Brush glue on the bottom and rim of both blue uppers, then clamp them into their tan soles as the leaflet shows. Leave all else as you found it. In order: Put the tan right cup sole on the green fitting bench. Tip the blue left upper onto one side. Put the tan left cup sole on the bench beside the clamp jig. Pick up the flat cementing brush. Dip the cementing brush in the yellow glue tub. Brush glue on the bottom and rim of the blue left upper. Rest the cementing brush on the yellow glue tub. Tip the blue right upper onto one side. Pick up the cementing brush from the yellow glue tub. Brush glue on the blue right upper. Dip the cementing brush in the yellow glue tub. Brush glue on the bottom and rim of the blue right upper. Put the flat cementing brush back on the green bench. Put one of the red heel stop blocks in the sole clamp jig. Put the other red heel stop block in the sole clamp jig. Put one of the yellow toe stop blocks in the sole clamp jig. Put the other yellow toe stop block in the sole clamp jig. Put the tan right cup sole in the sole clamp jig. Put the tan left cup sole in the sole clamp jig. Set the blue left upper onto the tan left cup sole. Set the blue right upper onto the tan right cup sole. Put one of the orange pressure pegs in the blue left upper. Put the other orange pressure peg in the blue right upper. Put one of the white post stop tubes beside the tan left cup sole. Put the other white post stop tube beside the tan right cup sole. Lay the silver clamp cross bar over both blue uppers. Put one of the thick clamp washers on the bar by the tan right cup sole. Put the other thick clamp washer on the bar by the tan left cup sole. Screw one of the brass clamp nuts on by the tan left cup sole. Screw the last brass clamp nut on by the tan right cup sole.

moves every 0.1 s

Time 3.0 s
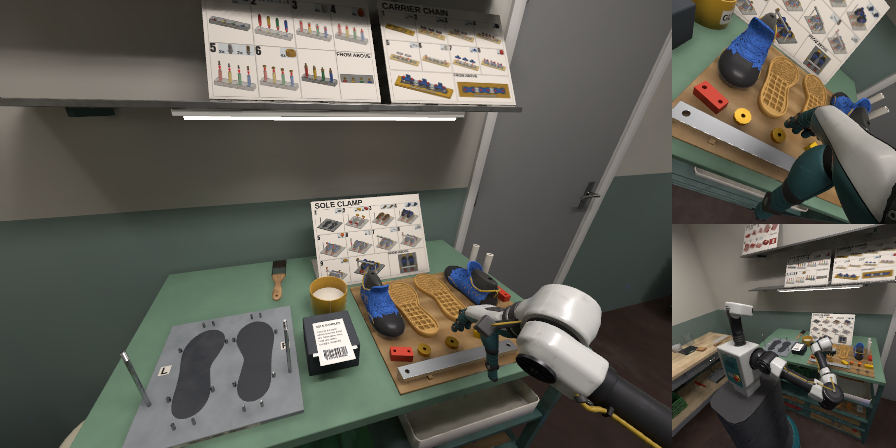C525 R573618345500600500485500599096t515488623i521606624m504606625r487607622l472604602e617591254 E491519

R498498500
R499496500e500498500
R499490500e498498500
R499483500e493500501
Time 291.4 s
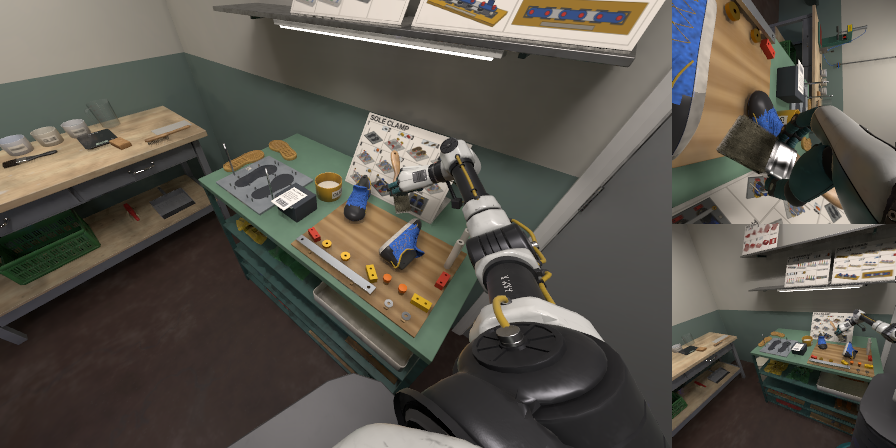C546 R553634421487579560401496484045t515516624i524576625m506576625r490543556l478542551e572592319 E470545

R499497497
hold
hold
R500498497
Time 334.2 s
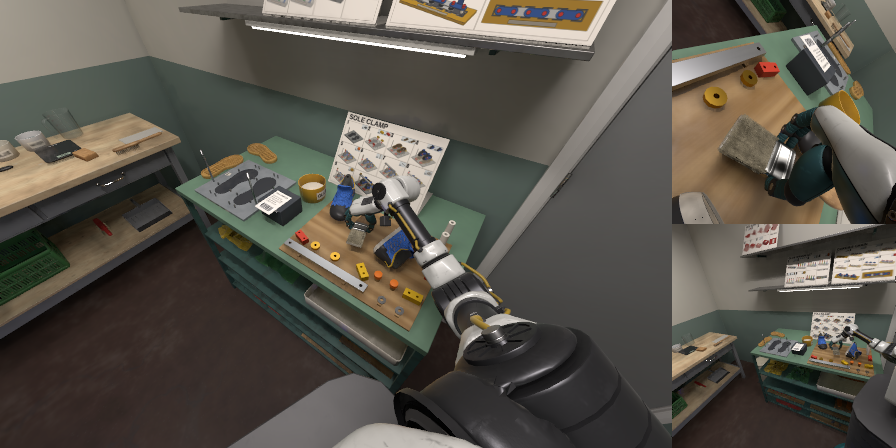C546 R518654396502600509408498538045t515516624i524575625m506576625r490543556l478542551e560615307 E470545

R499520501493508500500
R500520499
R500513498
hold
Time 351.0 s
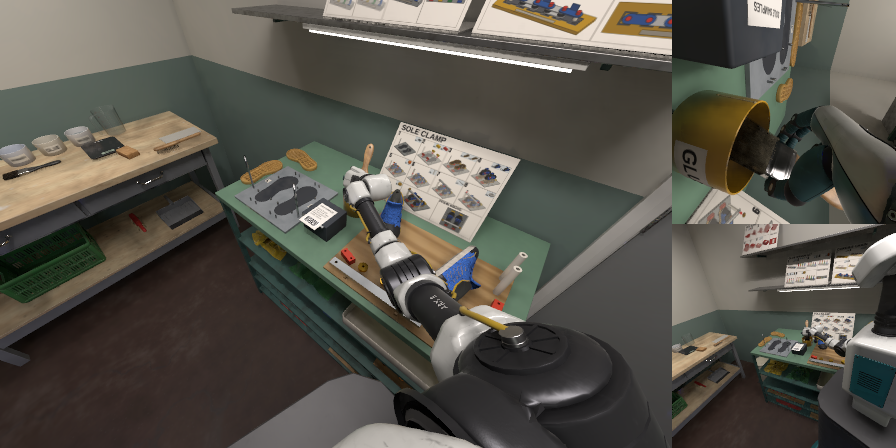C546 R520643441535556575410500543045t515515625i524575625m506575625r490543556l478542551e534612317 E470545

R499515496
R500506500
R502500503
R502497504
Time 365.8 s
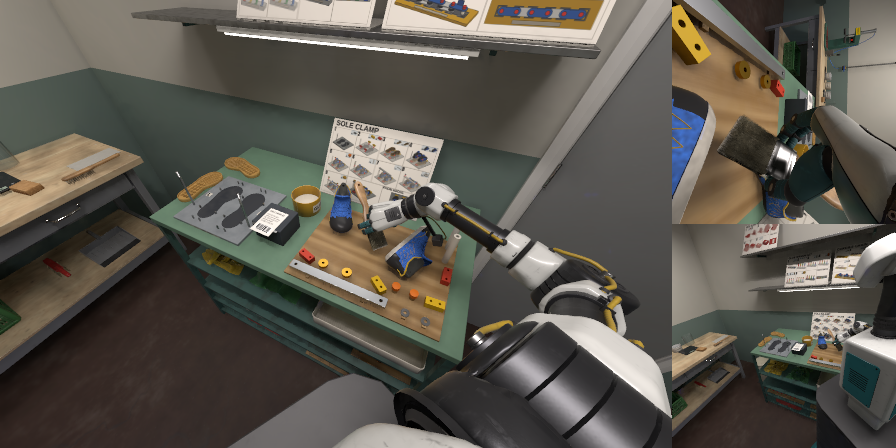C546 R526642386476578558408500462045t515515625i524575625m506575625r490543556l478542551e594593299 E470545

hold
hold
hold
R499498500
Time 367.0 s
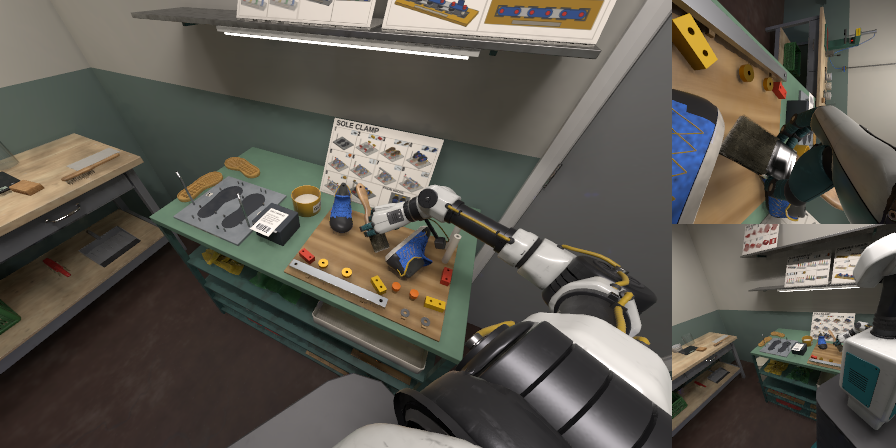C546 R528642384475577558408499462045t515515625i524575625m506575625r490543556l478542551e596590298 E470545

R509501487
R508500486501500500500
R507499486
R507499486
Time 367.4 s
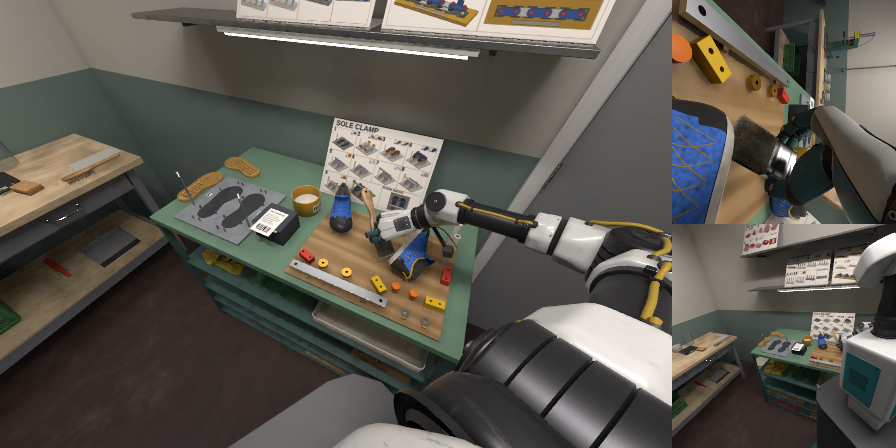C546 R532643379475576559408499462045t515515625i524575625m506575625r490543556l478542551e602573299 E470545

R507498487
R506497488
R503495491
R497492496
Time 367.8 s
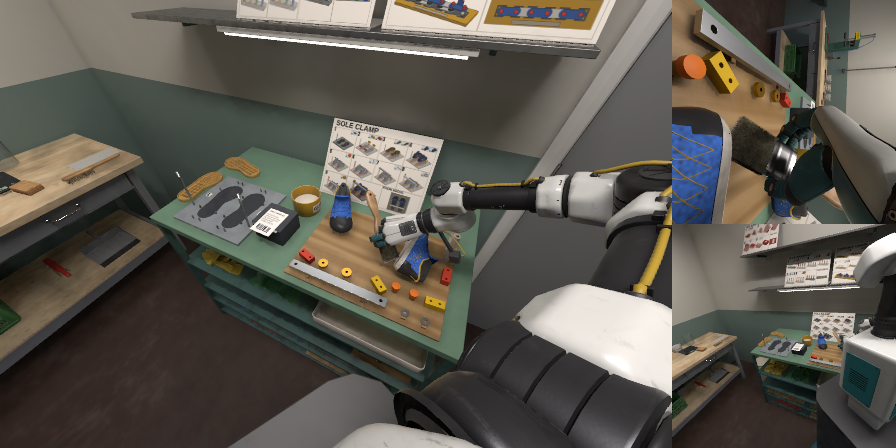C546 R534642375475576560408500462045t515515625i524575625m506575625r490543556l478542551e599551307 E470545

R490489502
R487487505
R490490503
R495495501
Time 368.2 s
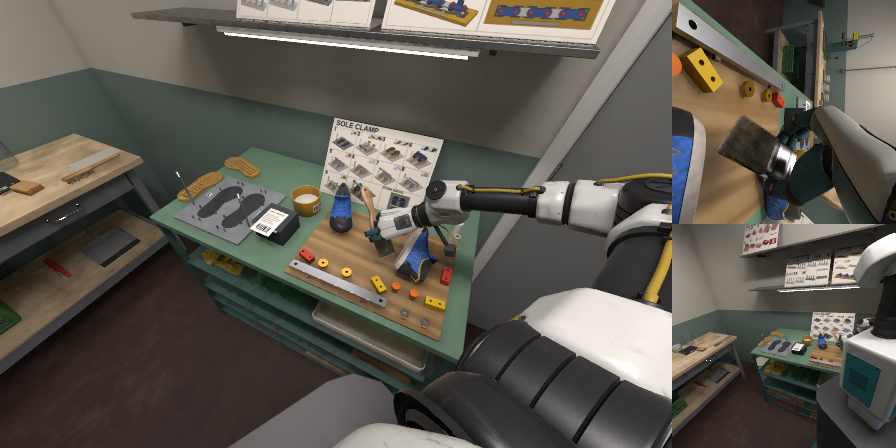C546 R530639377475577559408499462045t515515625i524575625m506575625r490543556l478542551e600555305 E470545

hold
hold
hold
R498499501498505502500
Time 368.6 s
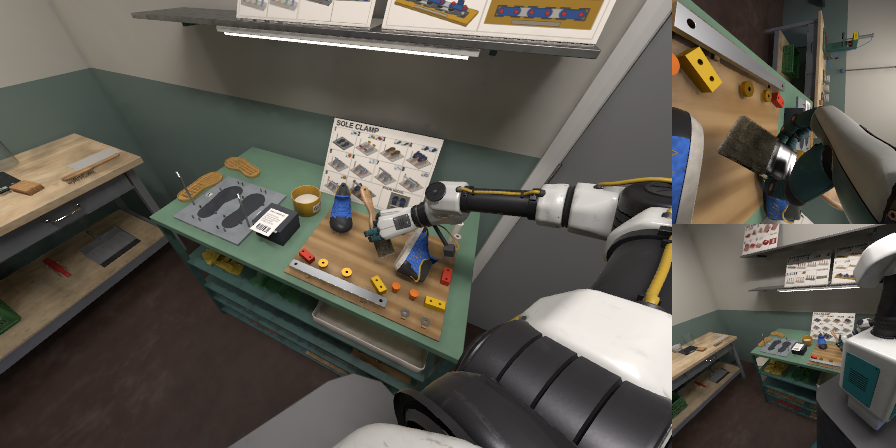C546 R530639377475577559407499462045t515515625i524575625m506575625r490543556l478542551e601557304 E470545

R498499504495510504500
R496500508492515507500
R495500510489519509500
R493500512488522511500t504532492m499485496
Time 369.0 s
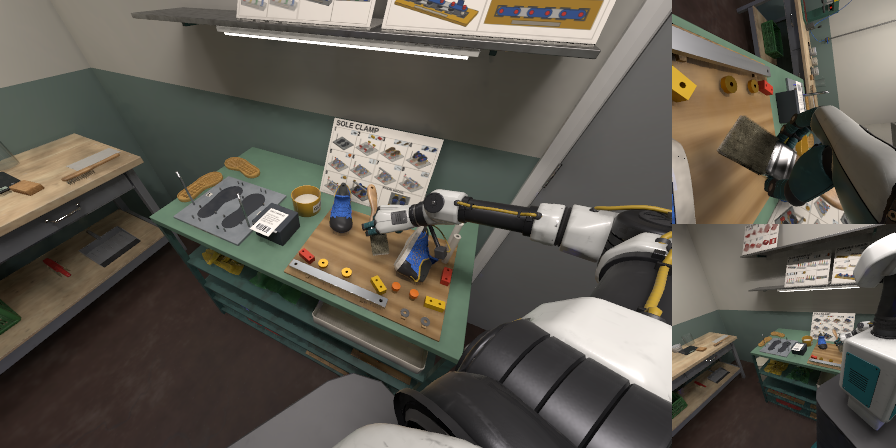C546 R529640380480582553402485486045t515515625i524575625m506575625r490543556l478542551e602566301 E470545

R492499513488524512500
R490498513488526514500
R489497514489527516500
R488497514489528517500
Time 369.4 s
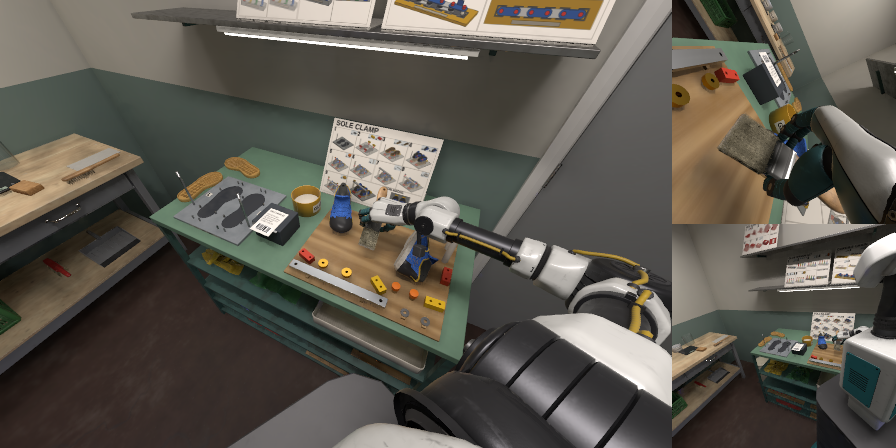C546 R526640386481587546409466525045t517515625i524575625m506575625r490543556l478542551e600586294 E470545

R488497514489529517500
R488498513490530518500
R489500512491532519500t501532492
R490501511491533519500
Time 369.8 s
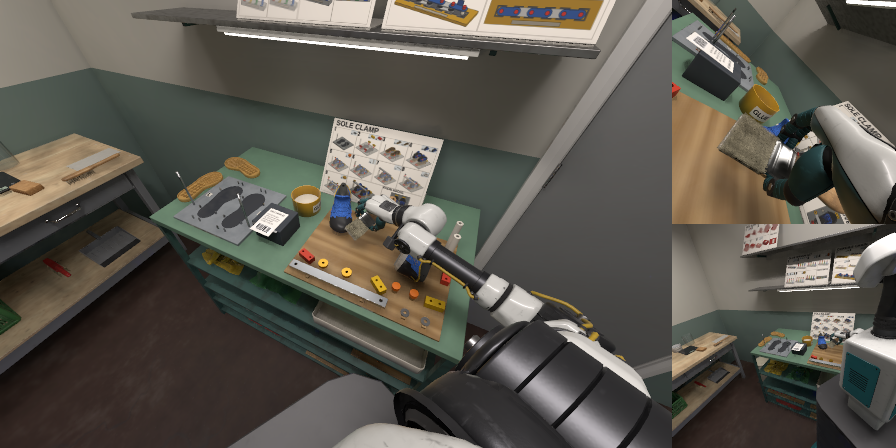C546 R521640391477588542441453566045t516515625i524575625m506575625r490543556l478542551e589608288 E470545

R490501511491533518500
R491501510492534517500
R493501509493535517500
R494501508493535516500
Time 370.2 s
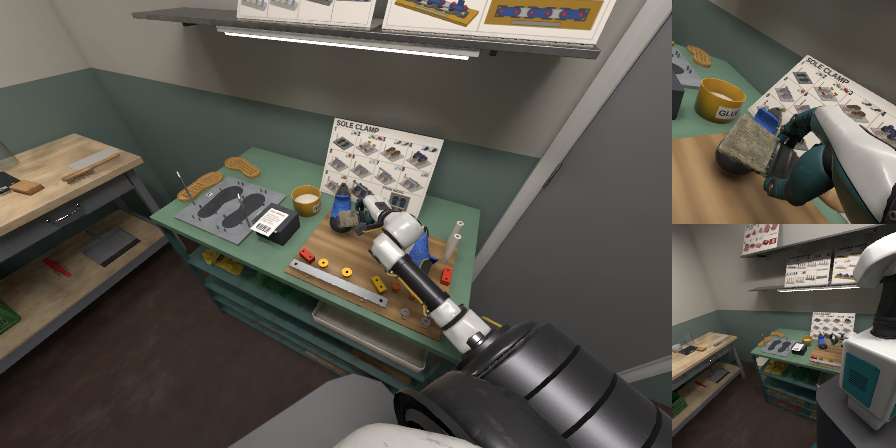C546 R518640396475587543491454588045t516515625i524575625m506575625r490543556l478542551e570625283 E470545

R495500507493535516500
R496499506494535515500
R497498505494535515500
R497497505493535516500
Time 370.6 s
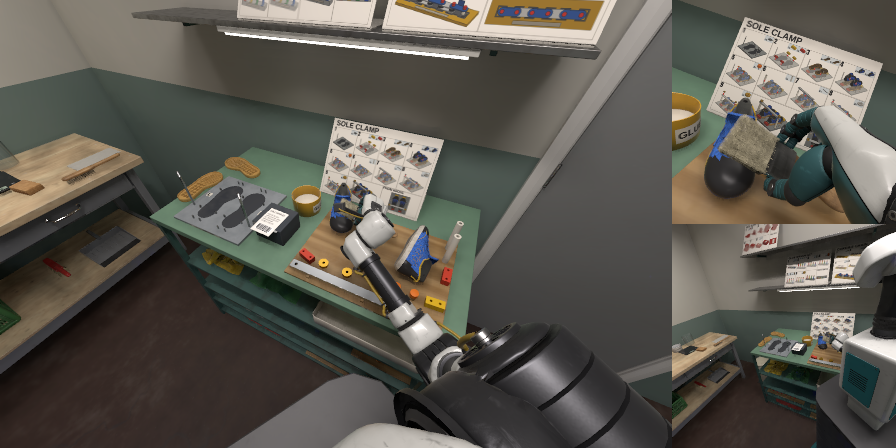C546 R517640399477585547545466583045t516515625i524575625m506575625r490543556l478542551e549632284 E470545

R497496505493534516500
R496496505493534516500t501532492
R494497505493535517500
R493497506493534517500
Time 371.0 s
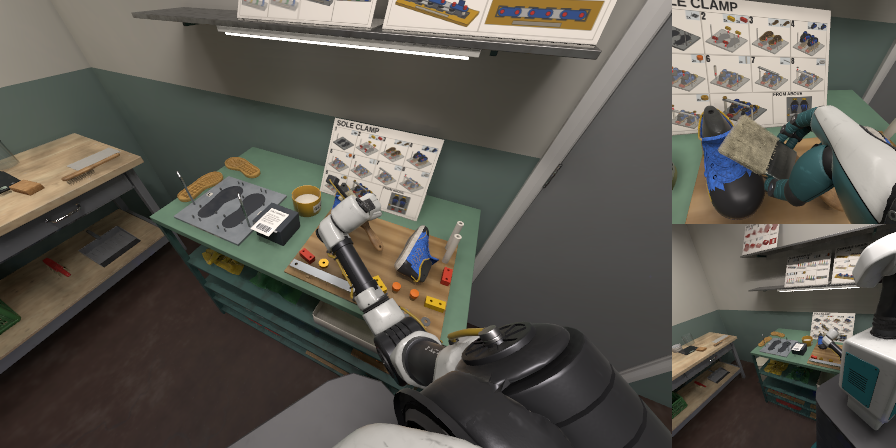C546 R515639401480584550585490552045t515515625i524575625m506575625r490543556l478542551e531631292 E470545

R492498507493534517500
R492498508493534517500
R491498509494534517500
R491499509495534516500
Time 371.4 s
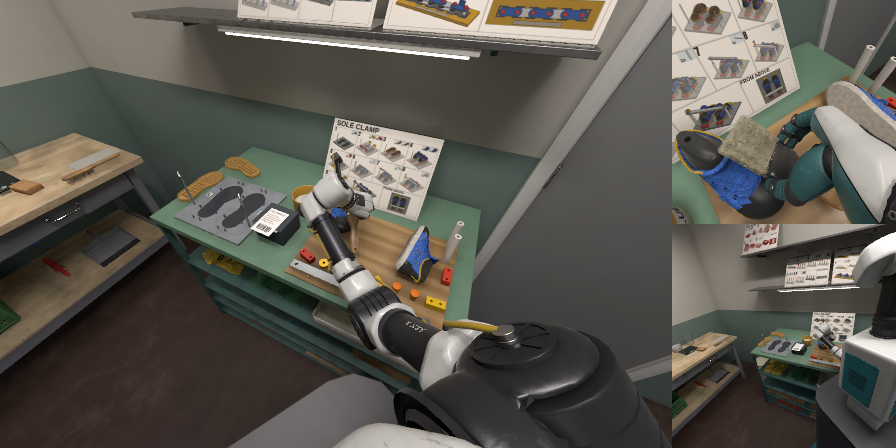C546 R512639405483584552599516506045t515515625i524575625m506575625r490543556l478542551e518621304 E470545

R492499507496535515500
R493498505496533513500
R495497504497529510500
R497497502498524507500
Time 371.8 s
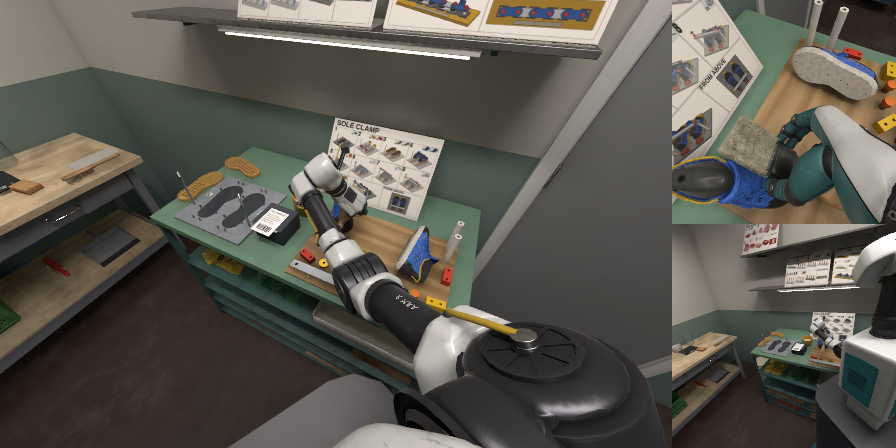C546 R510640408493584553587531462045t515515625i524575625m506575625r490543556l478542551e510609315 E470545

R498498501498518505500
R499498500499512504500
hold
R500498498500502501500
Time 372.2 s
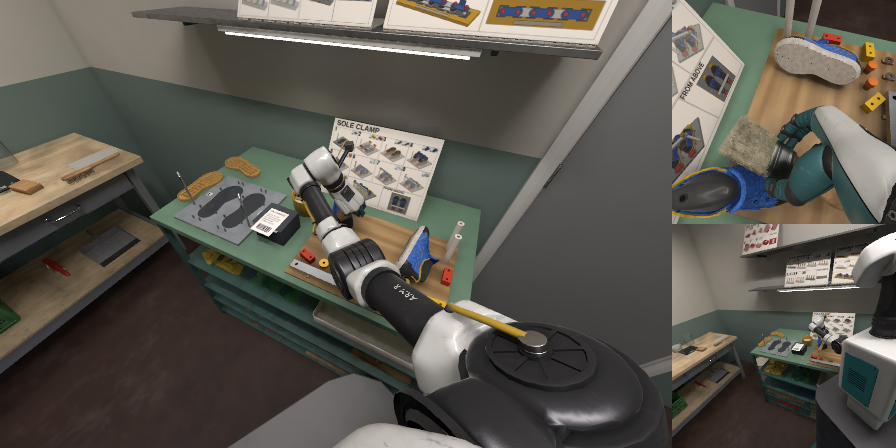C546 R510640408497585553579534449045t515515625i524575625m506575625r490543556l478542551e508603319 E470545

hold
hold
hold
hold
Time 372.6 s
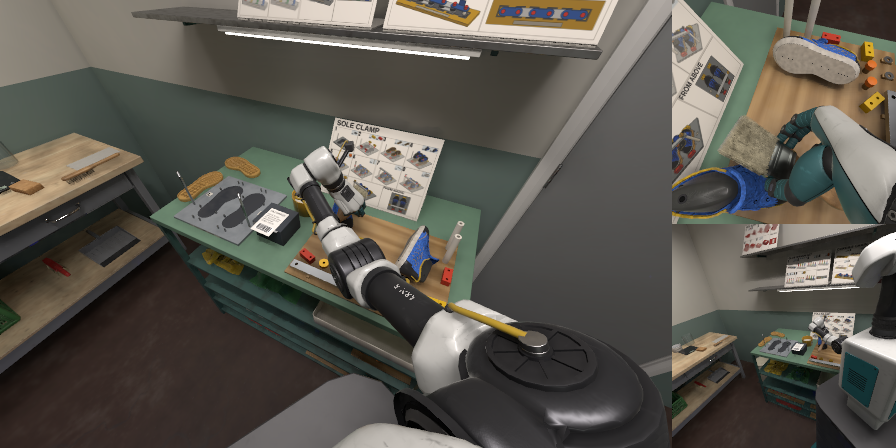C546 R510640408497585553579534449045t515515625i524575625m506575625r490543556l478542551e508602319 E470545

hold
hold
R501497498499494499500
R503496499499488498500
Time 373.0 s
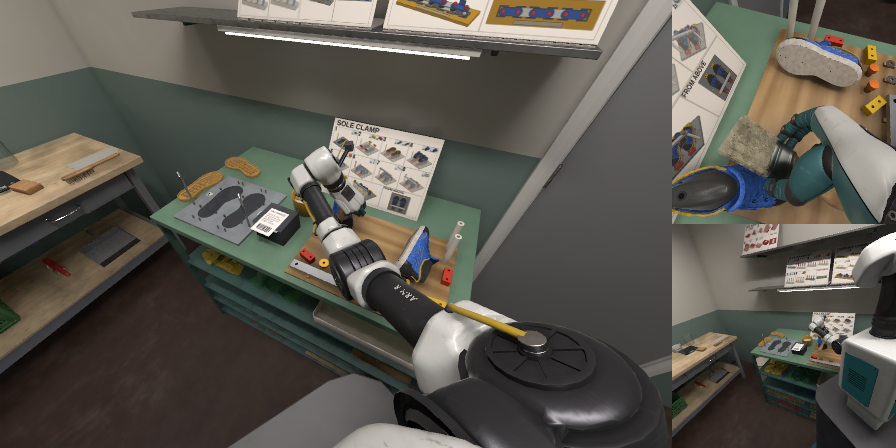C546 R510640408495586551582533453045t515515625i524575625m506575625r490543556l478542551e508603319 E470545

R504495499499482496500
R505494499499477495500
R505494498499471493500
R506493498498466492500
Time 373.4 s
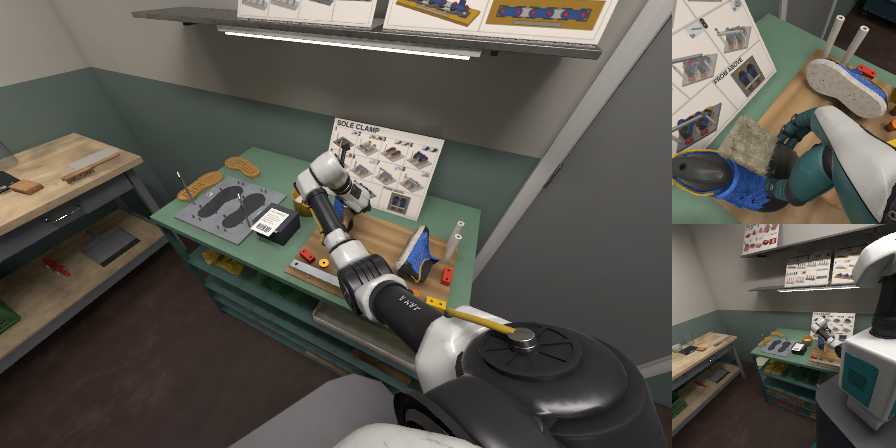C546 R512638408484587546596525485045t515515625i524575625m506575625r490543556l478542551e513610315 E470545

R507493497498464491500
R508492497498463491500
R507493497499462491500
R506493498499462491500
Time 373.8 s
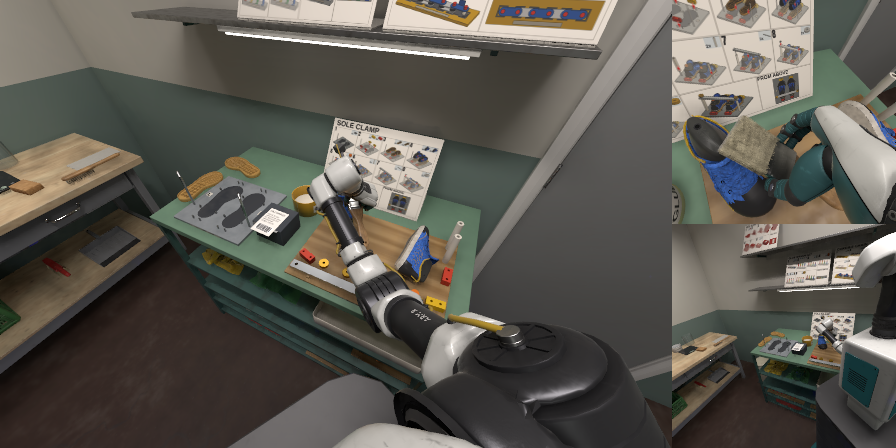C546 R515636407474591532592513537045t515515625i524575625m506575625r490543556l478542551e522617310 E470545

R505493498499462490500
R505492499499463490500
R505492499500463491500
R505492499500463491500
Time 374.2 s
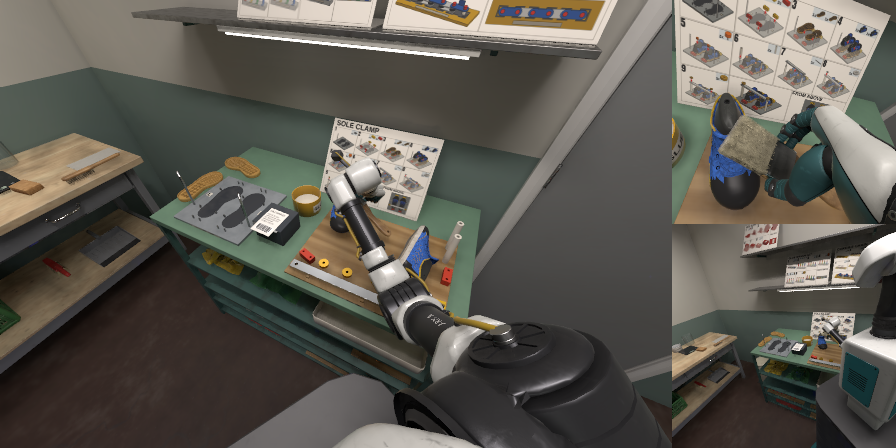C546 R517634407474595517561503579045t515515625i524575625m506575625r490543556l478542551e533620308 E470545

R505492498500463490500
R505493497500463489500
R505493497500463489500
R505493496499463489500
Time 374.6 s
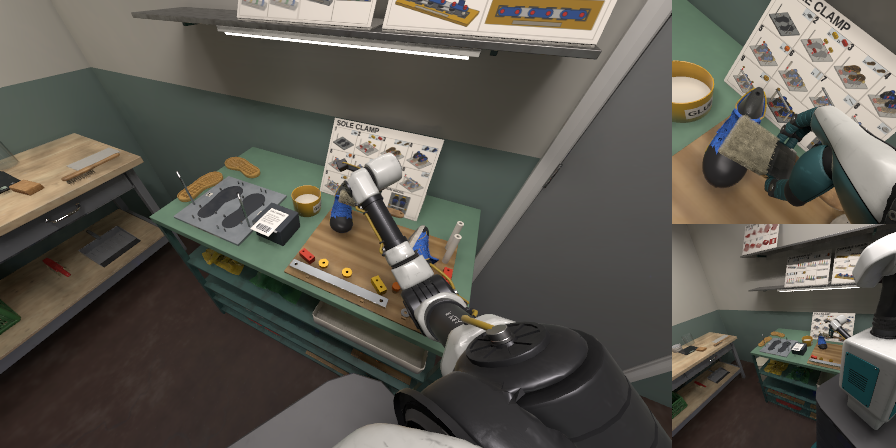C546 R519632406484599504512498599045t515515625i524575625m506575625r490543556l478542551e545619309 E470545

R504493496499464490500
R504493496500465491500
R503493497501469492500
R503494497501474493500
